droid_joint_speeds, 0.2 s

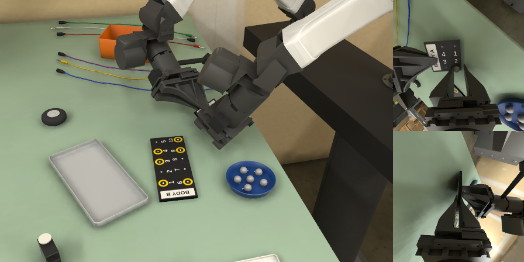R joints 12 53 74 50 30 -6, 449 -68 35, -15 85 -50, -25 45 85, 5. L joints 29 36 96 21 74 64, 440 -8 20, 24 -44 -86, -45 74 -51, 23. Camera 776 644 563, -32 -73 -60, -93 38 3

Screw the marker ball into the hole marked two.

[0.00, 0.00, 0.00, 0.00, 0.00, 0.00, 1.00, -0.04, -0.17, 0.31, -0.18, -0.01, 1.34, 0.73]
